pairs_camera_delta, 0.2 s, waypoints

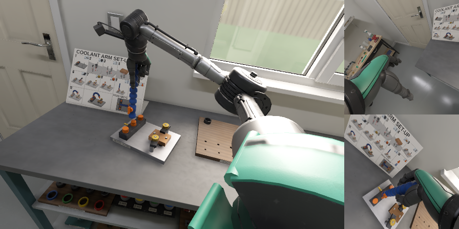R -146 -119 593, -15 89 44, -2 -44 90, 23, tips 15 26 124, 24 64 125, 6 64 126, -10 43 56, -22 42 50. L -352 -166 160, -14 83 53, 79 42 -45, 96, tips 15 12 123, 21 -106 124, 4 -106 125, -13 -107 122, -28 -104 102. Base. Head -53 26. Camera 487, 14 -83 -53

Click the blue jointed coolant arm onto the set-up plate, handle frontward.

R: position x=+0 y=+4 z=+3 rotation rx=+0.8 ry=+1.2 rz=+0.2 grip=-15 thumb thumb_x=+1 thumb_y=+14 thumb_z=-4 index index_x=-1 index_y=-7 index_z=-2 middle middle_x=+0 middle_y=-7 middle_z=-3 ring ring_x=+0 ring_y=-1 ring_z=+0 little little_x=+1 little_y=+0 little_z=+1 | L: position x=+0 y=+0 z=+0 | base forward=+0 left=+0 turn_left=+0.0
